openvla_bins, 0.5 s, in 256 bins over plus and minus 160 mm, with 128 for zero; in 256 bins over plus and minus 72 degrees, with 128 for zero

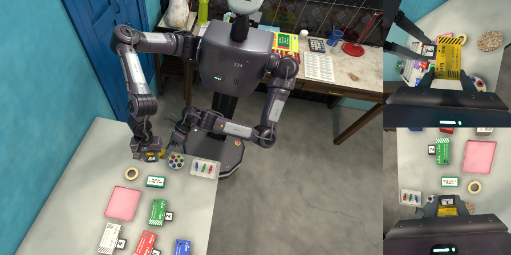R -168 130 873, 5 68 74, -100 3 4, 39. L -113 115 934, -54 81 21, -1 -26 97, 60. Camera 1004, 3 -55 -84

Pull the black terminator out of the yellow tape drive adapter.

127 137 94 128 128 128 67 128 128 128 128 128 128 116
